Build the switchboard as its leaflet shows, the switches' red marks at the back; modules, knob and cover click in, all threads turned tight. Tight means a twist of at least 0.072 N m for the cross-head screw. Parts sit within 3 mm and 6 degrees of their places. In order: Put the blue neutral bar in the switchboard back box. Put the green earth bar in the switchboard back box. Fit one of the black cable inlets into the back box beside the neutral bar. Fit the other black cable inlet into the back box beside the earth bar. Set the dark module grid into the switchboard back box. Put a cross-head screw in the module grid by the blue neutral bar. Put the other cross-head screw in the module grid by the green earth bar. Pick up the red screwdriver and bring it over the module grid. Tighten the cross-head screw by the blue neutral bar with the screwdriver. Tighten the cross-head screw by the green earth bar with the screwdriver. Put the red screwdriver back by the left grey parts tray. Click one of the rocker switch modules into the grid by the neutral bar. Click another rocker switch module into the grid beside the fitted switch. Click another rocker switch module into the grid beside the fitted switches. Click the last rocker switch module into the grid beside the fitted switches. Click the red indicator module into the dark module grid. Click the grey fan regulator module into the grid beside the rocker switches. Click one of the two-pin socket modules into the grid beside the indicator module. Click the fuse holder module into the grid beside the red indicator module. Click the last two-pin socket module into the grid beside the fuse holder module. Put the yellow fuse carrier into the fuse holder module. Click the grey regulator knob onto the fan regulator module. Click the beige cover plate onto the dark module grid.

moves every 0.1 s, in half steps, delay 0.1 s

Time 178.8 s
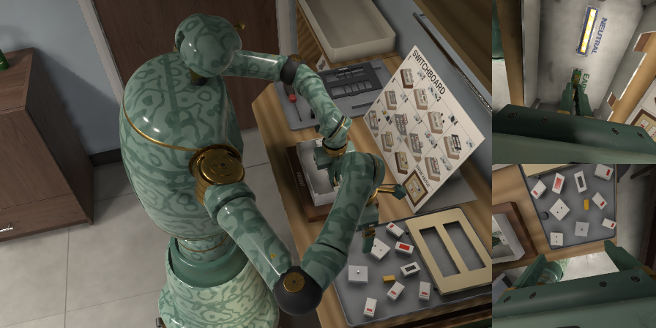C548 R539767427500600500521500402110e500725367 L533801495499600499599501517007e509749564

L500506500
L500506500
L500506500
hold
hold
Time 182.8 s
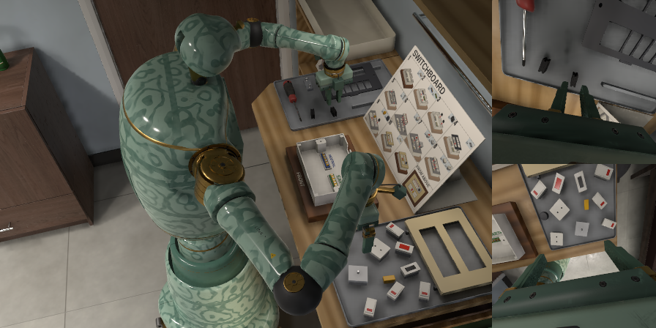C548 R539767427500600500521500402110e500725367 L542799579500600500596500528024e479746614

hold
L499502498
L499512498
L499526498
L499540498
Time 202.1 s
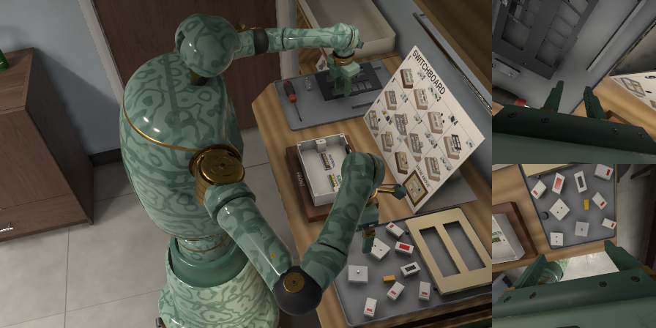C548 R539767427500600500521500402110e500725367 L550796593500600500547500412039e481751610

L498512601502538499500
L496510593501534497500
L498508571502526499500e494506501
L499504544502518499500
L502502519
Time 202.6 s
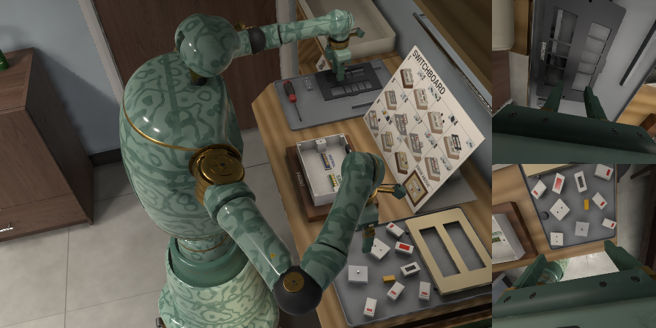C548 R539767427500600500521500402110e500725367 L550799615500600500521500402039e478752612

hold
L499498498500500500500
L499498498
hold
L500502500
L500512500504500500500
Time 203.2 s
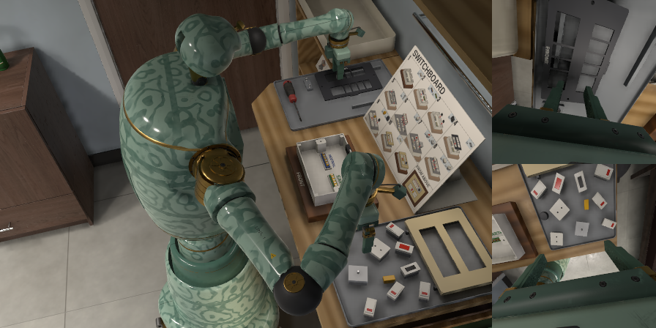C548 R539767427500600500521500402110e501725367 L550799616500600500520500402039e479752612

L500526500510500502500
L500542500514502503500
L501550502516502502500
L500540504512500502500
L499524503
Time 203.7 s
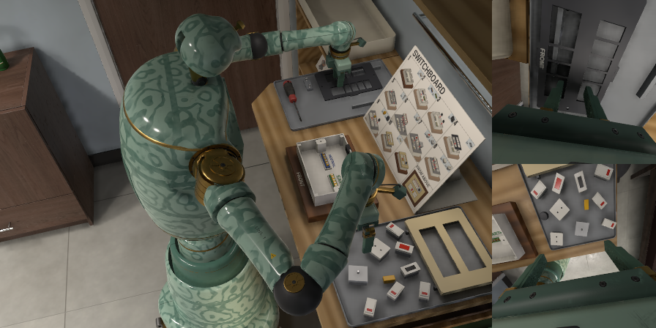C548 R539767427500600500521500402110e501725367 L550809616498599511520511403039e479756609

L498510501502500499500
hold
hold
hold
L500498500500500500461
hold
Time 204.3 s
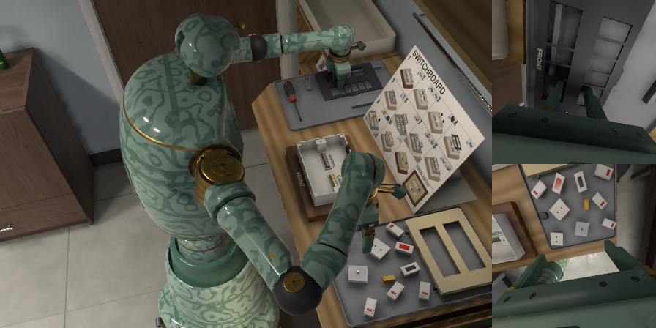C548 R539767427500600500521500402110e500725367 L550811616498599511520512403037e479757608

hold
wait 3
L498490501497500499500
L497476499495500498500
L496458495490500498500
L489448490486500497500
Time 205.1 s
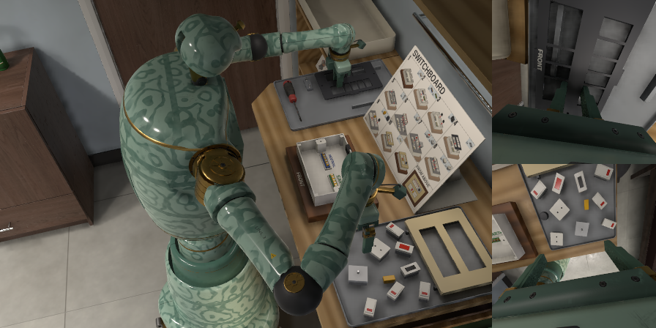C548 R539767427500600500521500402110e501725367 L550807616499600509520509402026e478755610

L467450484486500497500
L442460477490500498500
L420472467494500501500
L411480456
L422484440499496503500
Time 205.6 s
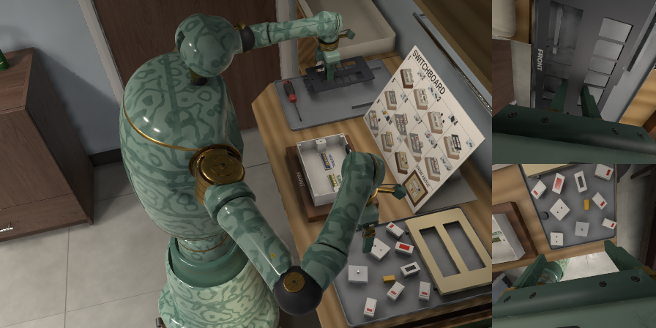C548 R539767427500600500521500402110e500725367 L537797610501600501520501402026e463751620

L440484426499490503500
L464484411497480503500
L482484399498472501500
L495486391498464501500
L498486390498456501500
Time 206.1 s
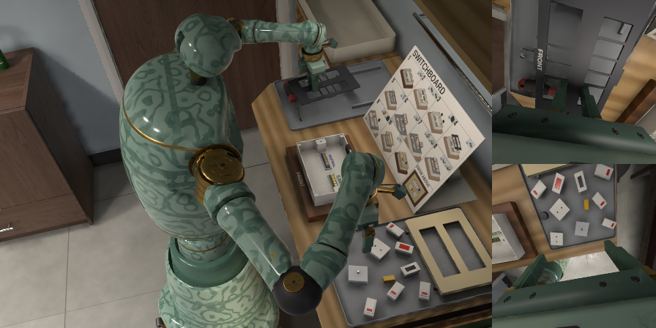C548 R539767427500600500521500402110e501725367 L526792588500600501536501407026e464748621

L501488391498454501500
L501492391499454498500
L501496391499454498500
L499498392499452498500e567500454
L499498392498452501500e568500447
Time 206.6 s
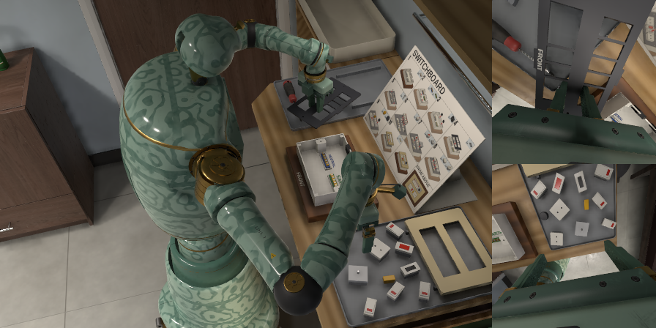C548 R539767427500600500521500402110e501725367 L526791559500600501571500430026e482747612

L501498391498454501500
L501498391499454498500
L499500392499452498500
L500498393499452498500
L500498393497452499500e554490418
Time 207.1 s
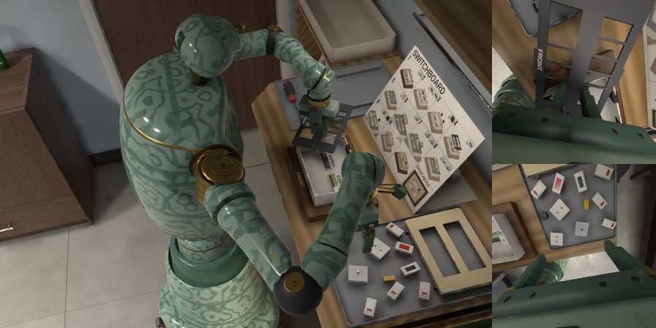C548 R539767427500600500521500402110e501725367 L526791529500600501595501467026e500743593

L501498391497454499500e547492412
L500500393497454499500e542488410
L499500402499458498500e535488415
L500502415499464498500
L501504441497474499500
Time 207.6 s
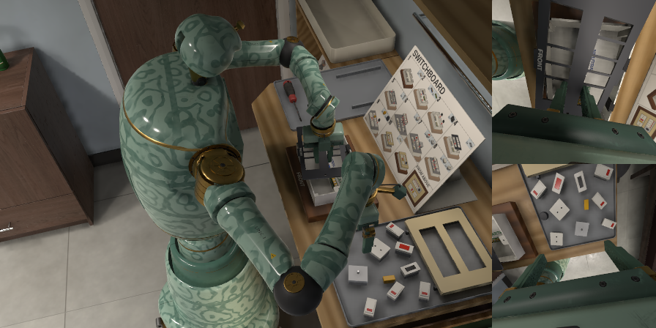C548 R539767427500600500521500402110e501726367 L526791502500600501600500508026e510740570

L499504468497486499500
L499502487497494499500
L500500496500498500500
L500498500
hold
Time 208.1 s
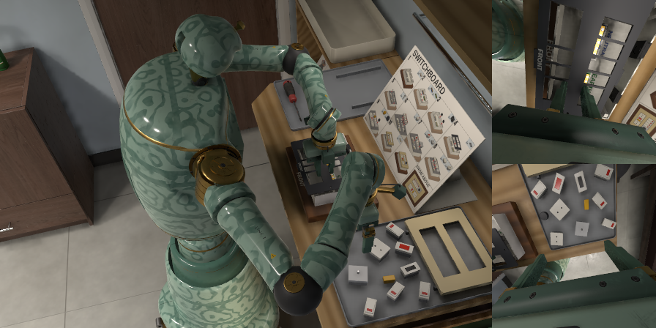C548 R539767427500600500521500402110e501726367 L526792495500600500598500518026e511740566

L502500504
L517502508501500502500
L532504513502502504500
L529504512
L519504509503500501500
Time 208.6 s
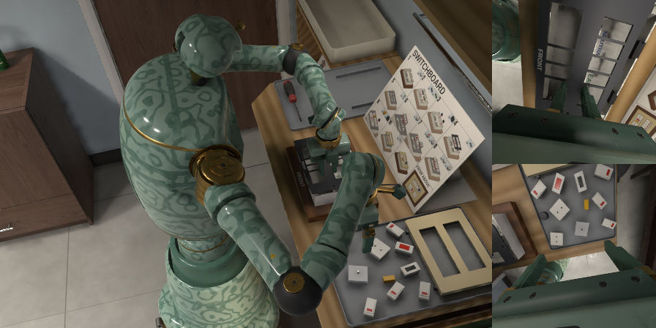C548 R539767427500600500521500402110e501726367 L530793497498600501599502517026e511741566

L511504504
L503504501502500499500
L499504498502500499500
L500502496
L501500493
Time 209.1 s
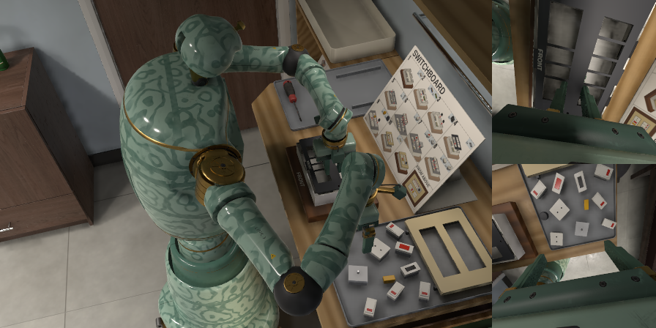C548 R539767427500600500521500402110e501726367 L532794498498600502599502517026e511741565

L499500494
L498500496497500499500
L497502499496500500500
L498502501496500500500
L498504501496500500500
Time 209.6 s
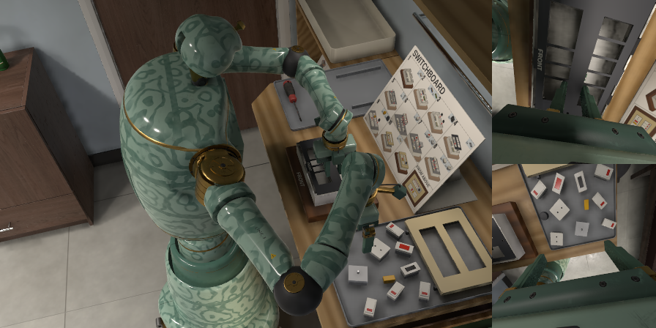C548 R539767427500600500521500402110e501726367 L532795497498600500599502517026e511742566

hold
L499502503498500501500
hold
hold
hold
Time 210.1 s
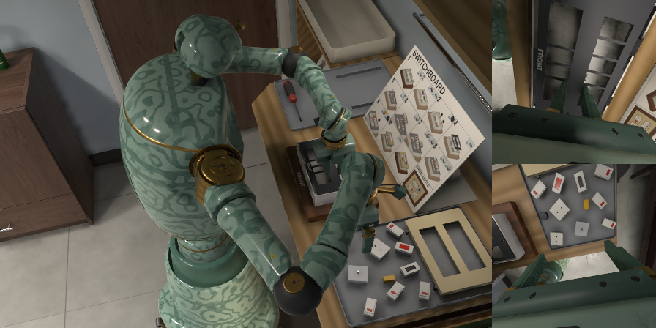C548 R539767427500600500521500402110e501726367 L532795497499600498599501517026e510743567

L500498500500500500500
hold
hold
hold
L498500501500500500510
L498500501500500500507
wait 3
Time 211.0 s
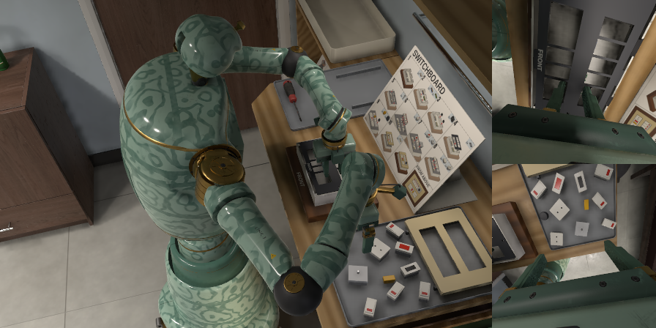C548 R539767427500600500521500402110e501726367 L532795497499600498599502517033e510743567

hold
L500490500
L498478501
L499462507502500499500
L498456520504500498500
L496466547
L494484572502498499500
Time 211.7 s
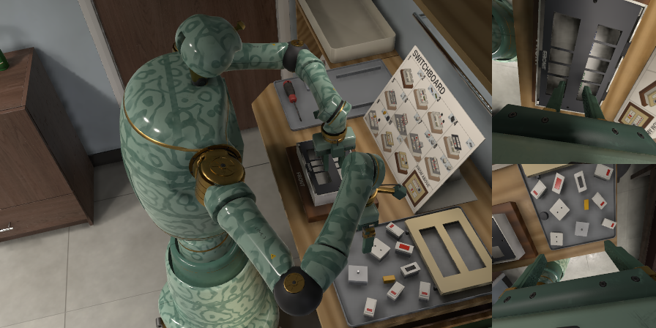C548 R539767427500600500521500402110e501725367 L532787500500600500599500517033e511736571

L492500593500498500500e471506584
L490508604e461516591
L491512611e453516592
L491514611e447512588
L491514611e441512584
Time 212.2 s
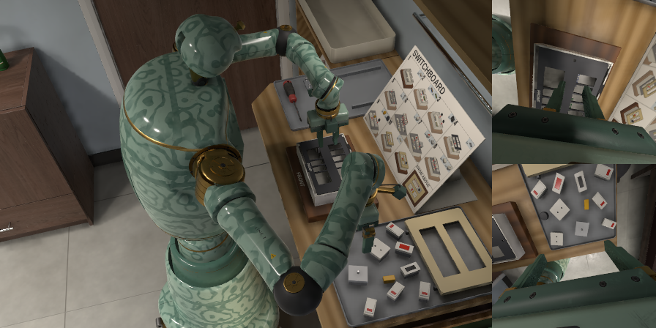C548 R539767427500600500521500402110e501726367 L531788526500600499598500518033e500739595

L491514611501498502500e436512578
L491514611
L491514611
L490514609
L490512609
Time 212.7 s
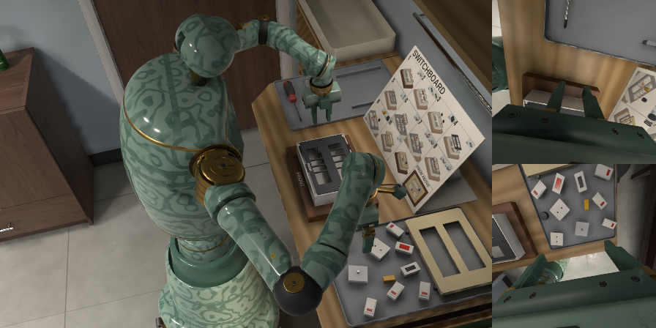C548 R539767427500600500521500402110e501726367 L529792555500600499598500518033e482741614

L491512611502498499500
L490514609
L490514609
L492512608
L492512608500498500500
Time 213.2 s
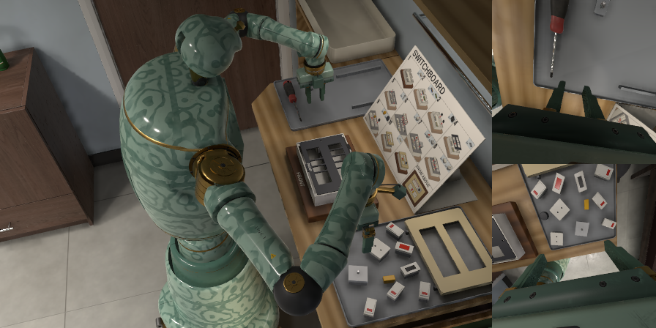C548 R539767427500600500521500402110e501726367 L527796585500600500598500519033e464740624

L492512608
L492512602
L492512593
L494508568
L496504541
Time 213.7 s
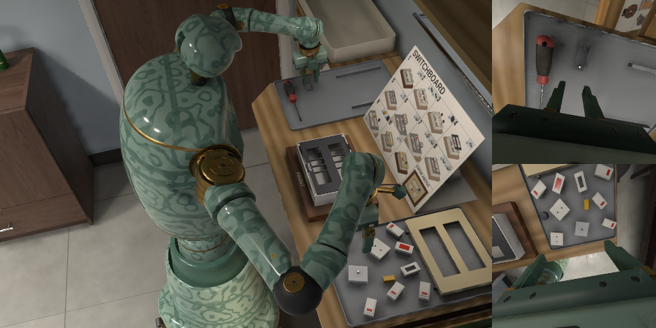C548 R539767427500600500521500402110e501726367 L525799612500600499598500520033e454738628

L497502519
hold
hold
hold
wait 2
L501500497
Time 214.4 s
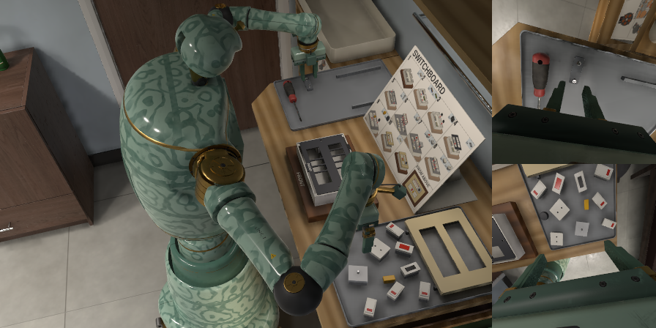C548 R539767427500600500521500402110e501726367 L524800615500600500598500520033e453738628

hold
hold
hold
L500498500500500500488
hold
hold
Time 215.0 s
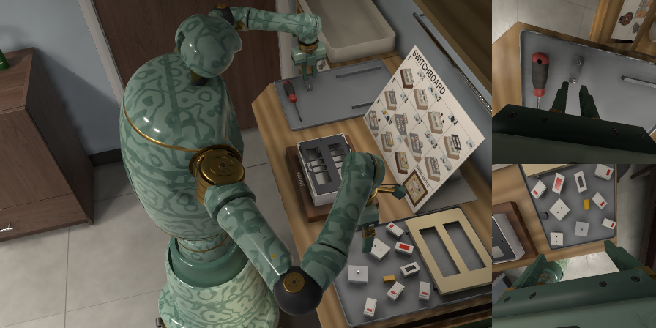C548 R539767427500600500521500402110e501726367 L525800615500600500598500520021e454738628

hold
L497504499
L498516501
L498528501501500502500
L501536502
L500534500
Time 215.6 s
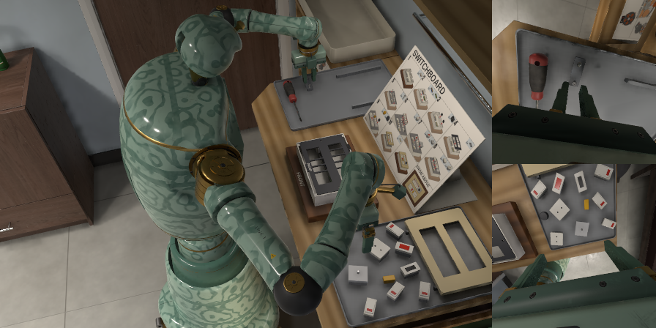C548 R539767427500600500521500402110e501726367 L525805615499600500598501520021e454740627

L500524500
L500512500
hold
hold
hold
L498498501498500501479
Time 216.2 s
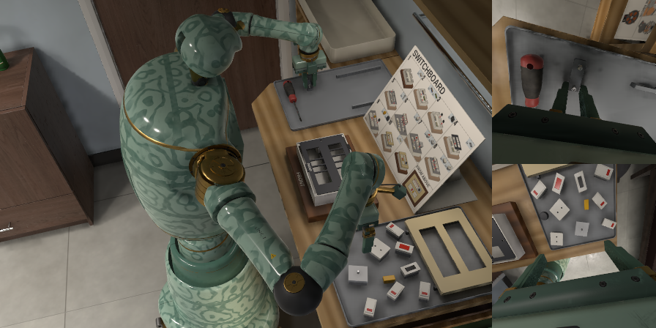C548 R539767427500600500521500402110e501726367 L525809615499600500598500520021e455742627

hold
hold
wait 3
L500490500
L499476498
L499458498502498499500
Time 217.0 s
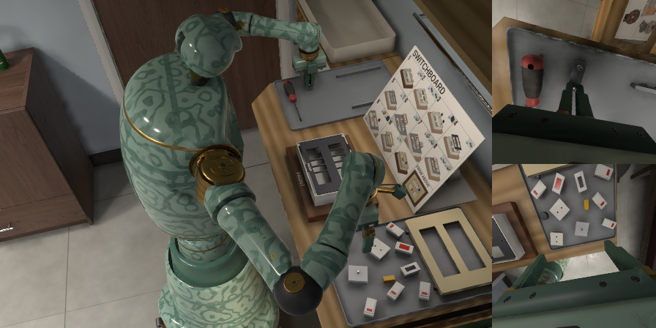C548 R539767427500600500521500402110e501726367 L525807615499600499598501520008e454741627

L499444494502494499500
L500444474500484500500
L501454452500470500500
L502468425500454500500
L502478403500442500500
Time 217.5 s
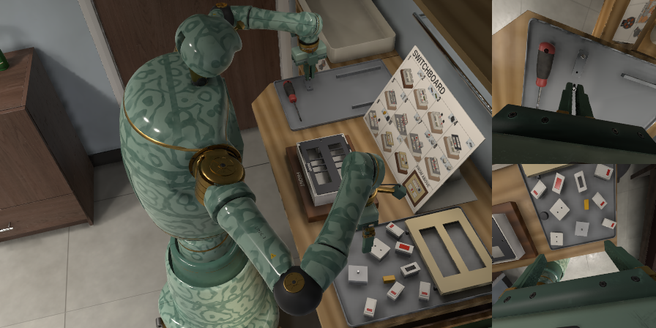C548 R539767427500600500521500402110e501726367 L525795608500600501593500536008e456737627

L502484394500438500500
L502486393497436499500
L501486391497434499500
L501486391498432501500
L502486393498432501500
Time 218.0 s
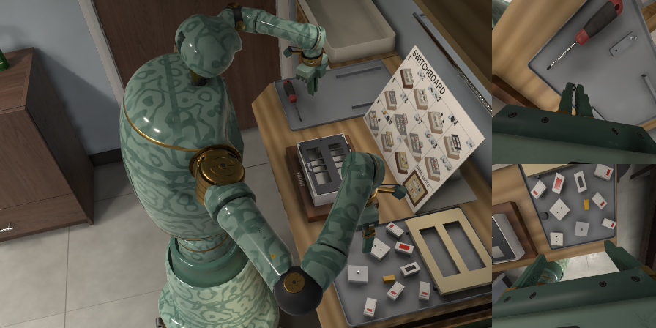C548 R539767427500600500521500402110e501726367 L525790579500600501558499582008e470736623

L502486393499434498500
L502484393499434498500
L502486393497434499500
L503490392497434499500
L502494394497434499500
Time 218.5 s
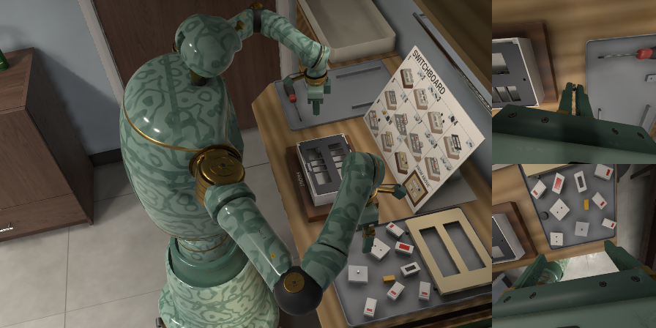C548 R539767427500600500521500402110e501726367 L526787551500600501500499600008e489731610

L501498406498440501500
L501504421497452499500e546496445
L500508450499468498500
L500508474499484498500
L501504491
